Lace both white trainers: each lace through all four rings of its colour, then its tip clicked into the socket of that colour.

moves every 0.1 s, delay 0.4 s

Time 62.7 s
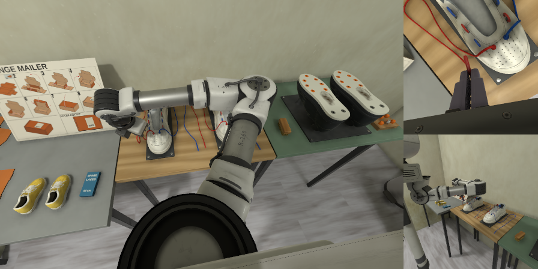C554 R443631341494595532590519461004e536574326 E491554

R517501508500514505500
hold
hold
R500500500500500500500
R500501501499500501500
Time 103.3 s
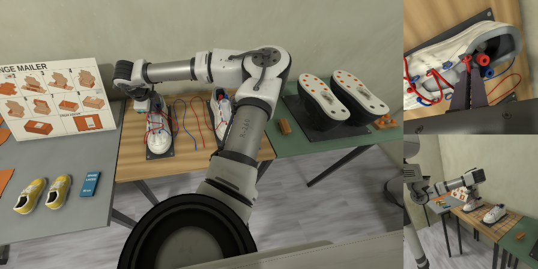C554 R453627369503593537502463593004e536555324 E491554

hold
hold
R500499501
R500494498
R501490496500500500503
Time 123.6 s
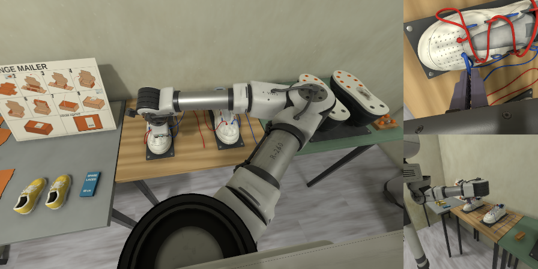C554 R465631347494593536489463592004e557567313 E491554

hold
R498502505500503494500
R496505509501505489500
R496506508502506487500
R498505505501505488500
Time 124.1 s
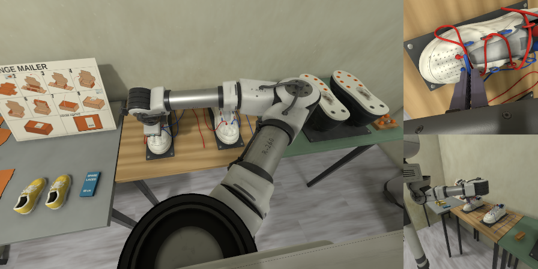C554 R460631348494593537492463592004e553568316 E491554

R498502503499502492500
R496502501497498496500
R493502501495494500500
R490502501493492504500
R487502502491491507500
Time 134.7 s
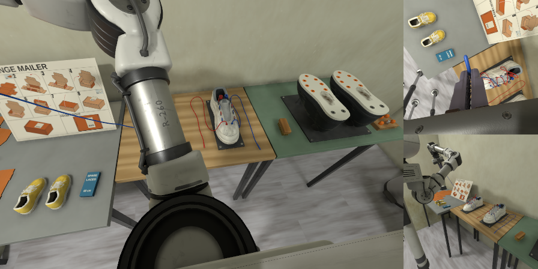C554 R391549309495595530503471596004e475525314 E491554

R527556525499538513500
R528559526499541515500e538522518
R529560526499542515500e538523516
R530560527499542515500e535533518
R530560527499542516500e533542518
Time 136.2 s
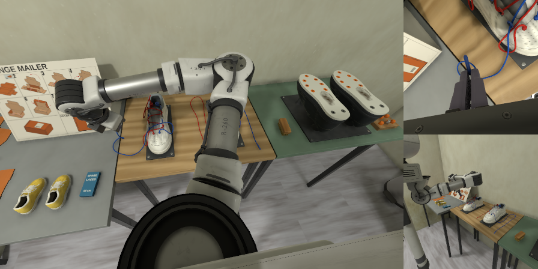C554 R429623342493593537589522460004e522563330 E491554

R528500511499515504500
R516500507500508502500
hold
R500500500
hold
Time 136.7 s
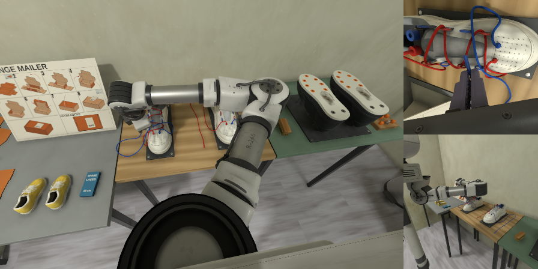C554 R450629352494593537544536418004e543573323 E491554

R500500500
R499503502498498504500
R498506503497497507500
R499508503496497508500
R499508503496497508500
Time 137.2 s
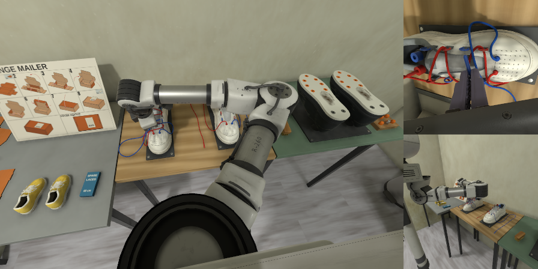C554 R454629354495593537538537415004e546574321 E491554

R500505503
R503502502500501502500
R506500503501504500500
R509500505501506498500
R510500506502507495500
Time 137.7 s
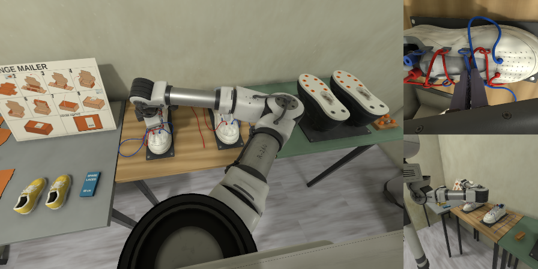C554 R453633355482593532537536415004e551580318 E491554

R510501505503507494500
R507501503502505495500
R505500502501503496510
R502500502501501498506
hold
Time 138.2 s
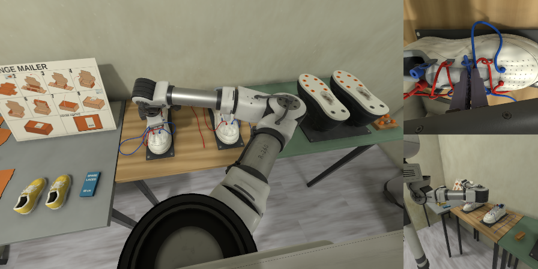C554 R457633357489593535531537412004e552579317 E491554

hold
R500501500
hold
R500500499
R500495497
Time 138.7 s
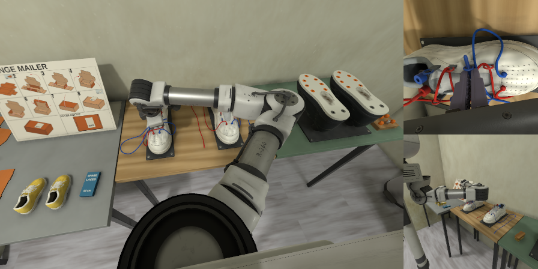C554 R459633358494593537529537412007e550577318 E491554

R500490496500500500503
R502490497
R505495499
R504498501
hold
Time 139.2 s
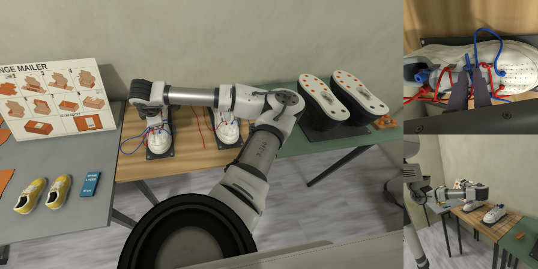C554 R459632357494593537529537412009e551577318 E491554

hold
hold
hold
hold
R511501503497500509500
R520503506494500518500
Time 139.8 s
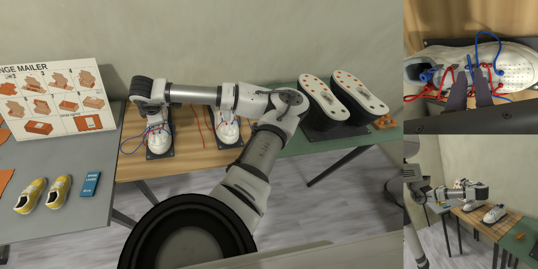C554 R460629357494593537529537412012e552575317 E491554

R518508507494498519500
R507513507497496514500
R499513505498497508500
R497510503
R498505501500500500500
R499502500500500499488
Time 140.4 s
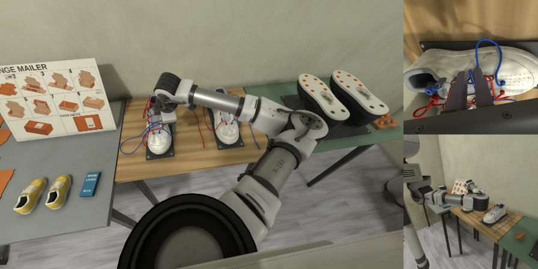C554 R465631359473591531523537410012e563584308 E491554

hold
hold
hold
hold
hold
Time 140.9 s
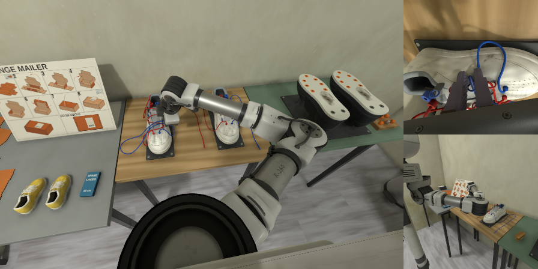C554 R465634360469590529523537410011e564590305 E491554

R509499502501506492500
R521498501501512485500
R530499493496516484500
R536503483491517489500
R534510471488513494500
R528517461486509497500
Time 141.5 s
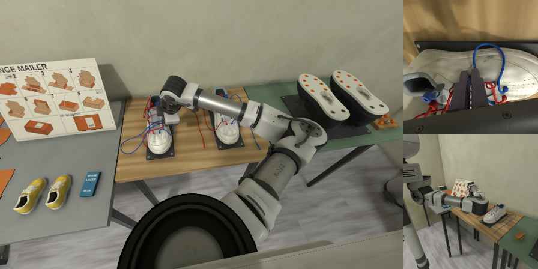C554 R466634361473592530522536409004e564588306 E491554

R520521455487505498500
R514523453488501498500
R512524454489500498500
R511524461490500498500
R507522487493500499500
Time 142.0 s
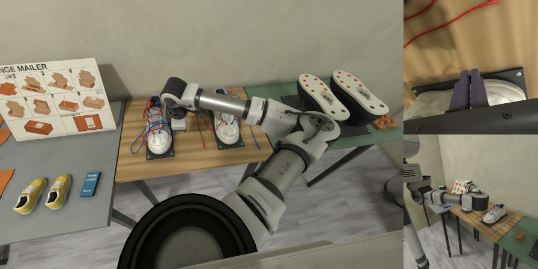C554 R483638349497598518504518402004e567582303 E491554

R503518513
R501516520
R500513514500500499514
R500508507
hold
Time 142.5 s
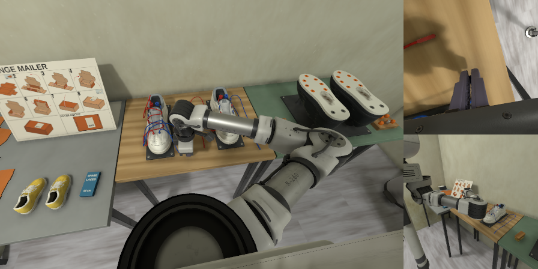C554 R489650330500600501503501400004e572588296 E491554

hold
hold
hold
R499501501
R496496501
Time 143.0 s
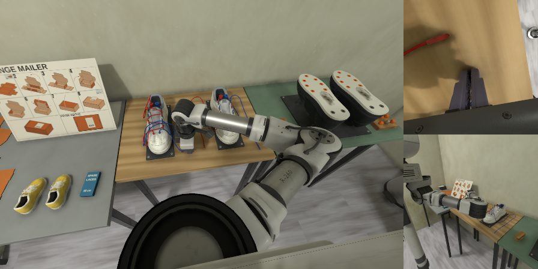C553 R489656336500600499503499400004e570590299 E491554

R490492502
R483493503
R480498503
R486500502
hold
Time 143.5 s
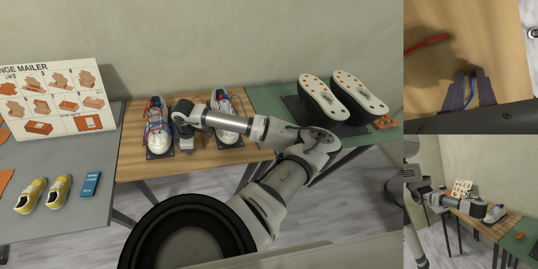C554 R488655336500600499503499400018e570589299 E491554

hold
R500500500
R500501500500501501500
R500506500501508501500
R501510499501514500482
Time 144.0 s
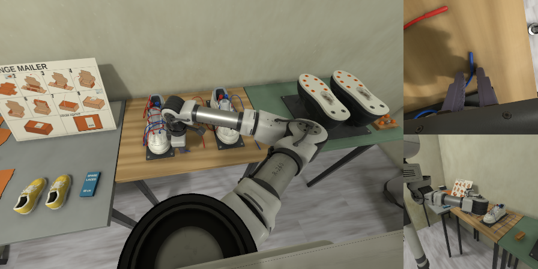C554 R481653337501600499503499400018e565589305 E491554

R501508499500511500500
R501503499500505500500
R500503500
hold
hold
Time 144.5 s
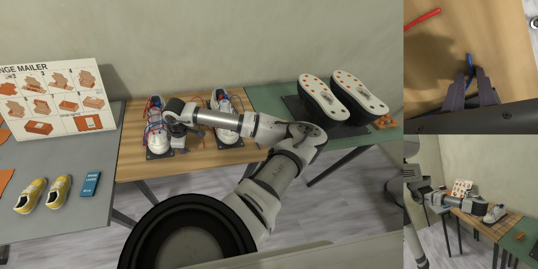C554 R481656337500600500492500400018e565591304 E491554

hold
hold
R504487502
R509469503501499499500
R514452503501497497500
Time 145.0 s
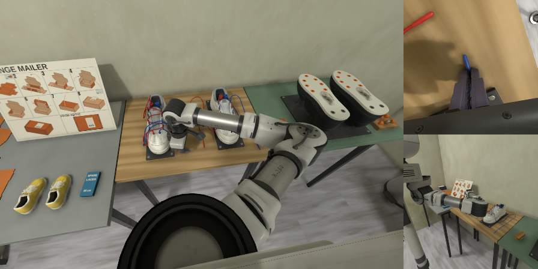C554 R481656337500600500488500401004e565591304 E491554

R519443503502495494500e506468497
R523439504504492491500
R525438504506491489500e505445492
R525437504507491488500e501426486
R525436504507491488500e500423477
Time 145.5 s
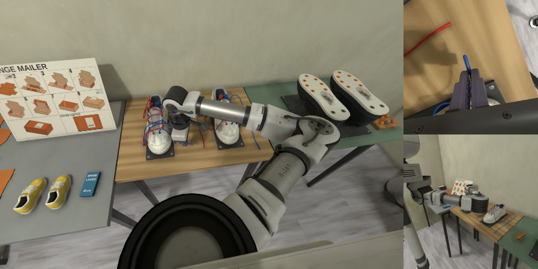C554 R486641338503600502491502400004e567584303 E491554

R526437504507491488500e499439474
R526438504508491488500e501458474
R526438505509492487500
R526438504509493487500
R526439504509493487500e502480477
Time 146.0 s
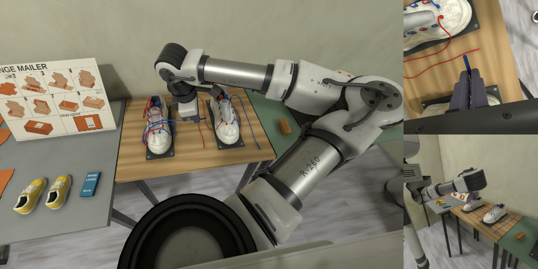C554 R500608340522596516509514401004e569553296 E491554

R525443504509493488500e505495486
R519456504508495491500e504499491
R514469503506497493500e502497493
R509480502504499495500e501499497
R505489502503498497500e502503499
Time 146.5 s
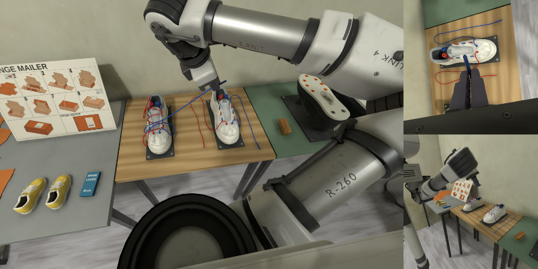C554 R514575343539585535528526407004e570535282 E491554

R498504504501490498500e505506496
R490518506500480498500
R481534509498467497500
R474547512495456495500
R470554514493450493500
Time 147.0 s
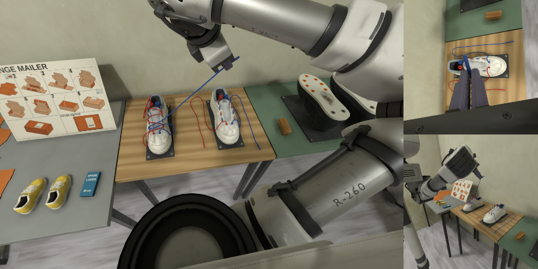C554 R519562344544578545537530412004e572535279 E491554

R469555514492449491500
R468556513491449488500
R468556513491449485500
R468556513491450482500
R468556513491451479500
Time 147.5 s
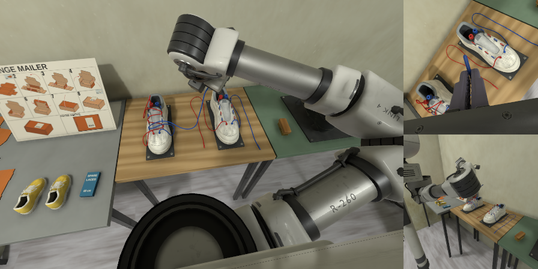C554 R507584349512579560588519457004e579553278 E491554

R467553513492453476500
R465547512494454475500
R459534510497455476500
R454520507500458480500
R454508505502464484500
